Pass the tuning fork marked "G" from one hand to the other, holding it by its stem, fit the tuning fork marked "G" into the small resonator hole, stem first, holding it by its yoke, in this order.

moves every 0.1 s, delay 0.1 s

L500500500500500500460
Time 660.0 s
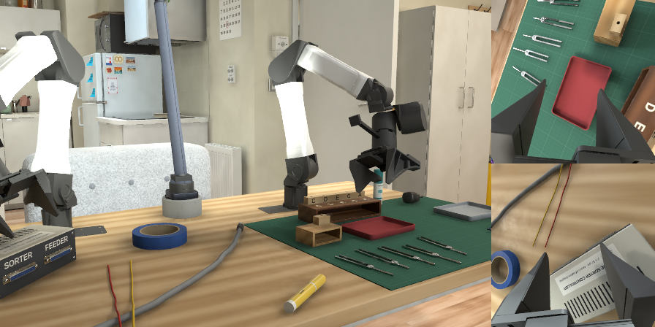C508 R414551438561575473440520422075 L569552508490581442439541568075

L501499498501502498460
L502496495502505496460
L505493490503511491477
L507491484504517486500
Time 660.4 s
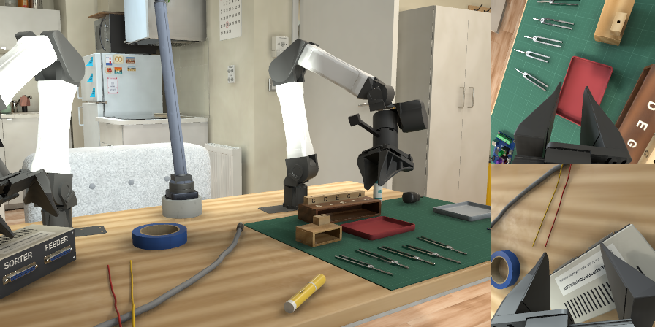C508 R414551438561575473441520422075 L570551507490582443443542571028

L509492476506523480500
L512494469507529475500
L516499462508533471500
L519504457508535470500
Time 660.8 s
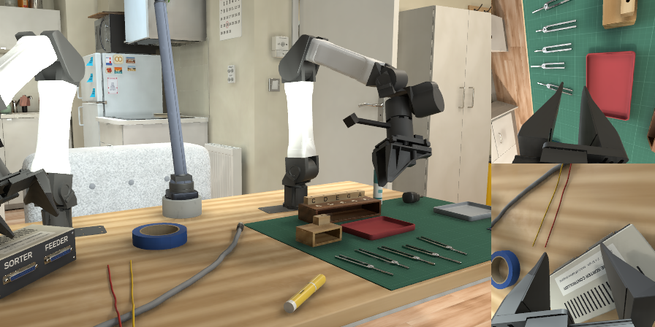C508 R414551438561575473441520422075 L574548496498587450483549586028

L520509454508535470500
L521514451508536470500
L520518452508535470500
L519522454508534470500
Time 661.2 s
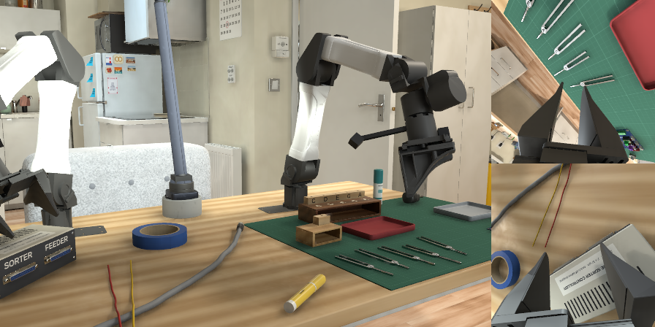C508 R414551438561575473440520422075 L581551481510590457534538586028

L517523461507530473500
L515523467506526477500
L512520475505519483500
L509516482504513488500
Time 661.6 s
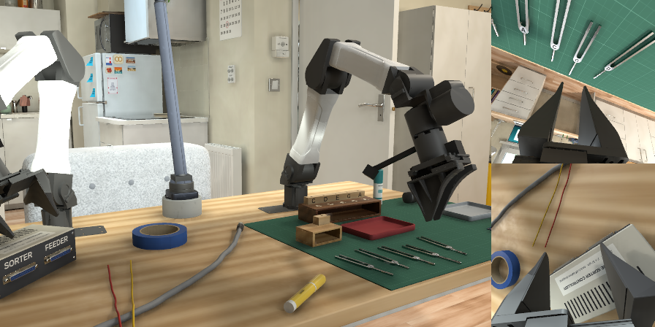C508 R414551438561575473440520422075 L587560465525587458577508563028

L506510488502507492500
hold
hold
L502503496500501499500
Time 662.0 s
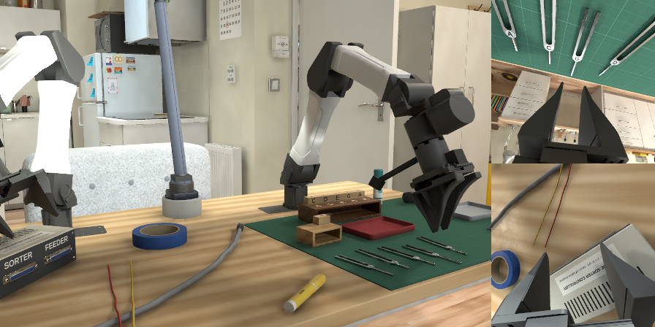C508 R414551438561575473441520422075 L589563462529586458582500557028

hold
hold
L504503495
L508505492499501499500
L510509487498501499500
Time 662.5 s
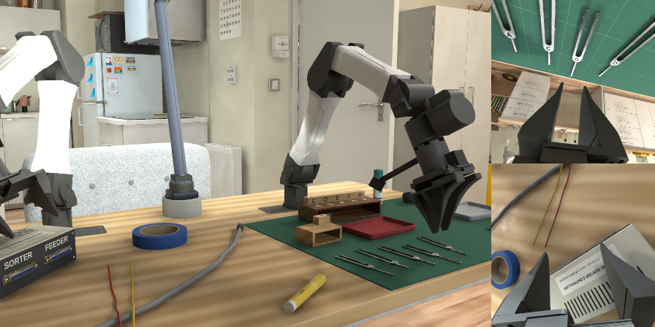C508 R414551438561575473441520422075 L589563463529586459582500557028

L513514482497502499500
L514518481497502499500
L512520484498502499500
L508520489
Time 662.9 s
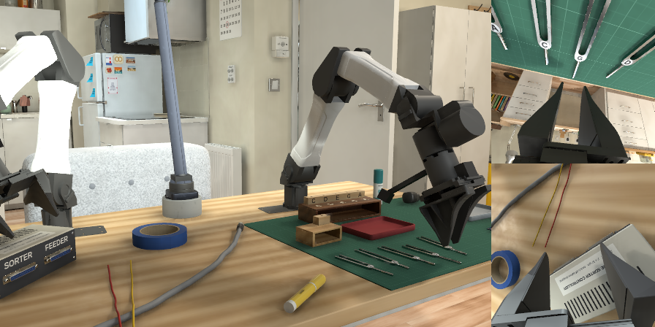C508 R414551438561575473441520422075 L593569457529585456583500555028

L505520494
L503518497500501500500
L501518501501501501500
L499517503502501502500
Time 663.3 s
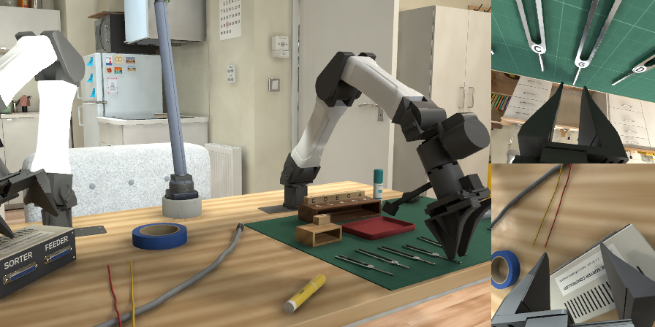C508 R414551438561575473440520422075 L594573455529584455584500555028

L499515504
hold
hold
L499510503502501501472
hold
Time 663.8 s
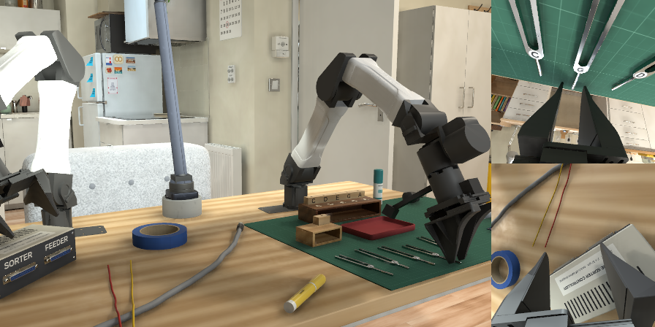C508 R414551438561575473441520422075 L594575455529585456584500555028

hold
hold
hold
hold
R502497500497496502467 L499497500500500500500
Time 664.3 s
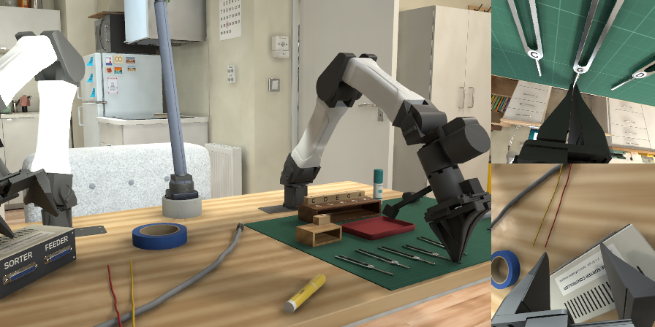C508 R414551438561575473441520422075 L594575455529585456584500555003

R505493501492491505500 L500484498498500499500
R509487502486484508500 L501476499
R514481503481477510500 L501469498496500500500
R520478504475471512500 L502462497494499503500
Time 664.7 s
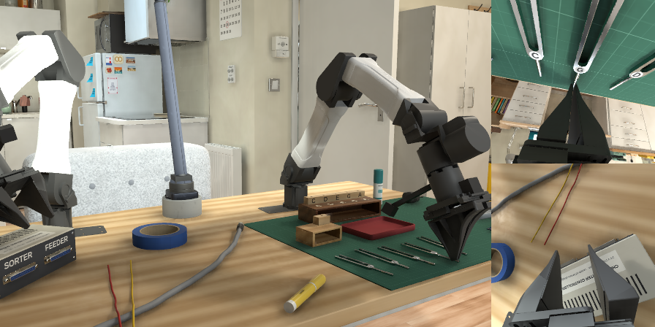C508 R416548439560575473452507413042 L593574456528586457584500555003

R526478507471466514500 L500459496493498506500
R532478510468463515500 L499464497493497511500
R535478510466462515500 L495472500494496515500
R538480510465462513500 L491478502495495519500
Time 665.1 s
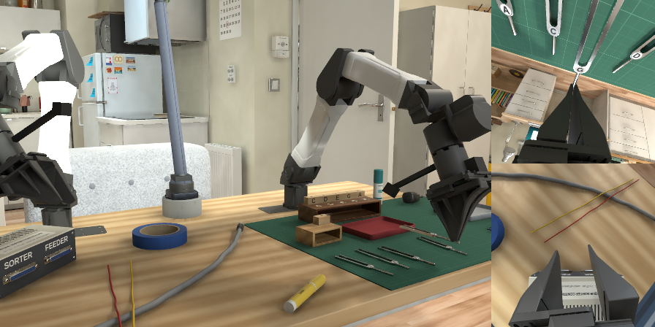C508 R426542442560575473491473404042 L593565455522586453583509556003

R542482511465462512500 L488482502496494521500
R546484513465463511500 L486484502496494522500
R548486513465464510500 L484488503498494522500
R551490513466465509500 L481491505500494523500
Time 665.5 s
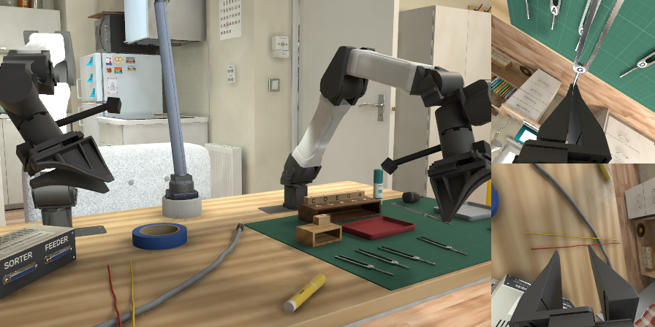C508 R445536449563572473546436438042 L588556456501585448572536560003

R554494513466465508500 L478490505501493523500
R555496512467466507500 L477487506501493522500
R555496512466466506500 L475484507500493521500
R557494513464466505500 L473483508501492521500
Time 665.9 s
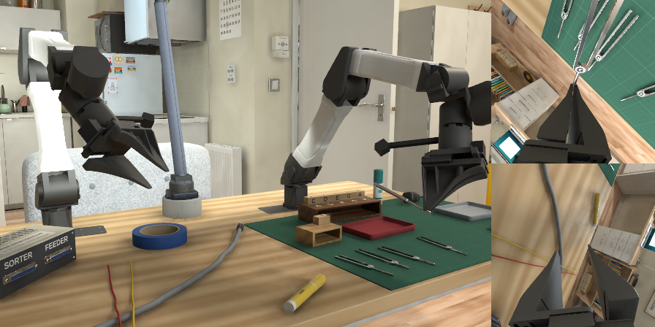C508 R465535455569568473569428497042 L580552459481583448554553565003

R559493515463466503500 L470483510502492522500
R559494516463467502500 L466482511504494522500
R558495516463468501500 L463482511504495521500
R556496515463469499500 L464483510504494520500
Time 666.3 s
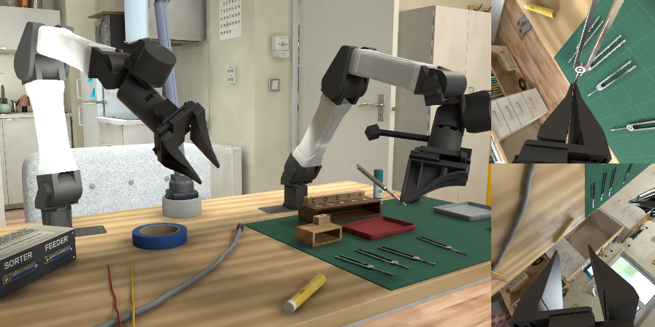C508 R487534461577559476560445559042 L568549461463578450532562572003

R556497515461468498500 L462485510504494520500
R553498515461469496500 L463486508504494519500
R551499516461469494500 L464488507504494519500
R544503514461470493500 L464488507504495518500
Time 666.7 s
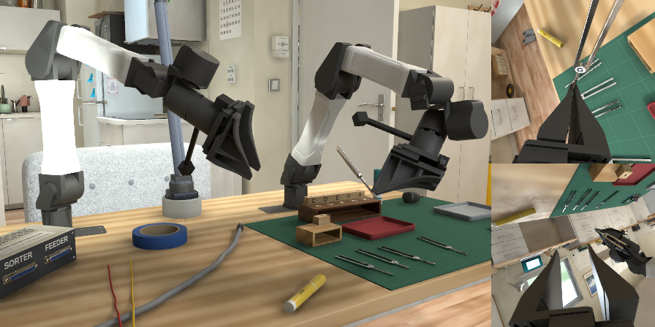C508 R507535468587546485525485596042 L555546465448571451509561579003

R538506513461471492500 L463489509505495518500
R530507510466475492500 L466489509504496516500
R522510509472480493500 L471490508504496514500
R515511507480485495500 L478490505502497510500
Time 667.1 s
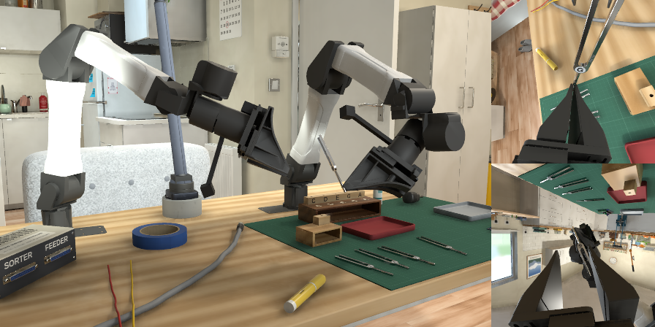C508 R520534471595531497491533594042 L543544468436562454491554584003

R508511507487490498500 L484491504501499507500
R504508505493494499500 L490493502499500504500
R502507504
hold
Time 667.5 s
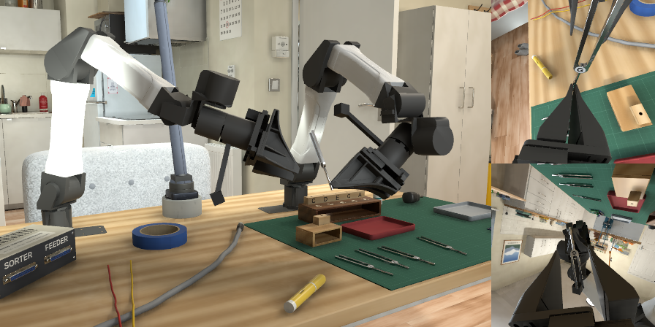C508 R523535472596527503484549586042 L538544470433558455485550586003

hold
R504503503500498500494
R508500503501498499500
R514496505501498498500
R520491507501497497500
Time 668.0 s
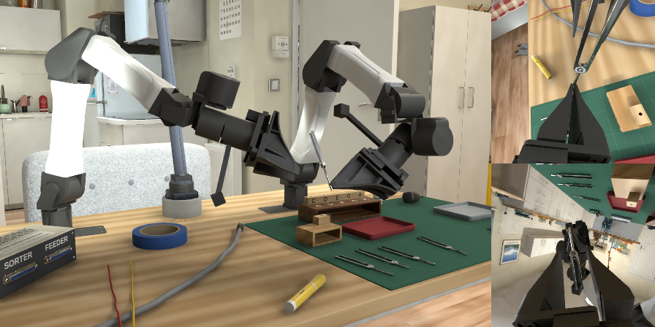C508 R524536473596527504483548586036 L538544470433558455485549586003

R524487507501496496500
R525488506501496495500
R525492507501496496500
R523496507501496497500
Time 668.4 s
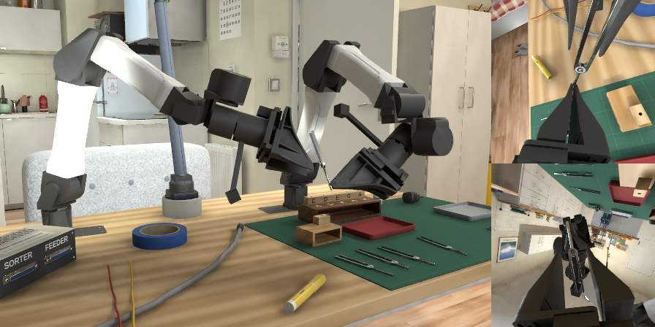C508 R531533474597524507482548586036 L538544470433558455485549586003

R519498506
R514499504
R509498503500499498500
hold
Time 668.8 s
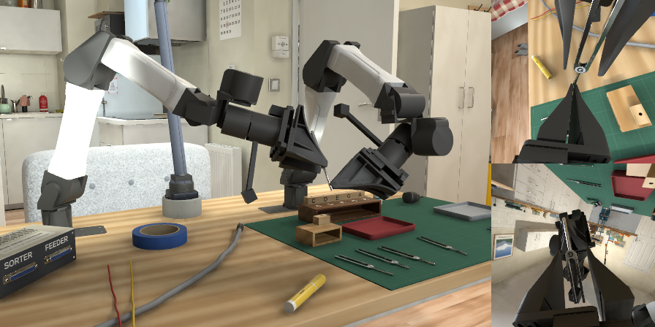C508 R537532476597522510481548585036 L538544470433558455485549586003

hold
R504500502
hold
R502502498501500500500
R500504494500500500500
R501505495
R501506495
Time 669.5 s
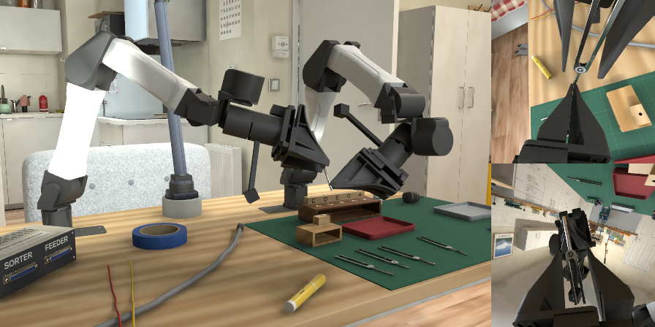C508 R537532475597521509481549585036 L538544470433558455485549586003

R502506496
hold
hold
hold
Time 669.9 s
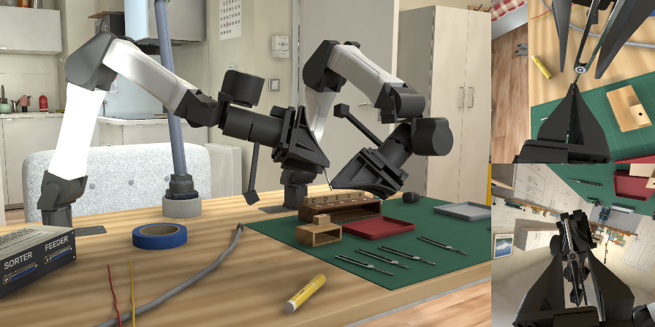C508 R537533474597521509481549585036 L538544470433558455485549586003

R501503498500500500464
hold
hold
R502504498
